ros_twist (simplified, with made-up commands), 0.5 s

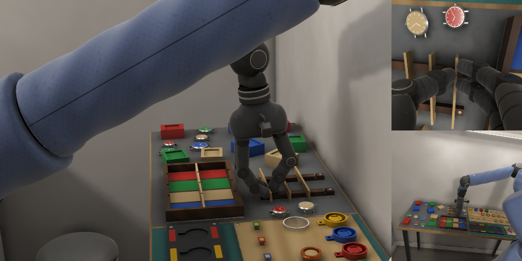R 688 -211 30, 10 -7 -99, -82 57 -12, 0, tips 0 -12 176, 15 9 178, -15 9 178. Base. Camera -157 -1076 550, 58 75 -32, 78 -62 -5

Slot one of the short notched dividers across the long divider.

twist: {linear: {x: -0.007, y: 0.003, z: 0.044}, angular: {x: 0.01, y: 0.01, z: -0.05}}
gripper: {position: 0.000}
thumb: {thumb_x: 0.000, thumb_y: 0.000, thumb_z: 0.000}
index: {index_x: 0.000, index_y: 0.000, index_z: 0.000}
middle: {middle_x: 0.000, middle_y: 0.000, middle_z: 0.000}
cmd_vel: {linear: {x: 0.000, y: 0.000}, angular: {z: 0.000}}
